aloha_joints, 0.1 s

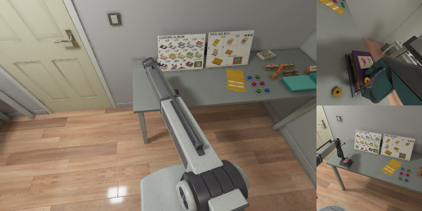R joints -10 80 276 -20 -111 147, 709 45 59, 1 0 -100, -75 -66 0, 35, tips 15 22 122, 24 72 123, 6 72 123, -8 30 73, -17 31 64. Torso joints 675. Base. Camera 26 163 864, 57 -7 -82, -12 -99 0
[-0.175, 1.390, 0.276, -0.343, -1.938, 2.568, 0.37, 0.015, 0.022, 0.122, 0.024, 0.072, 0.123, 0.006, 0.072, 0.123, -0.008, 0.030, 0.073, -0.017, 0.031, 0.064, 0.675, 0.000, 0.000, 0.000]

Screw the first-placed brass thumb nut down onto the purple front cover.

[-0.176, 1.390, 0.275, -0.343, -1.938, 2.568, 0.38, 0.015, 0.023, 0.122, 0.024, 0.073, 0.123, 0.007, 0.072, 0.123, -0.009, 0.031, 0.076, -0.017, 0.031, 0.066, 0.675, 0.000, 0.000, 0.000]
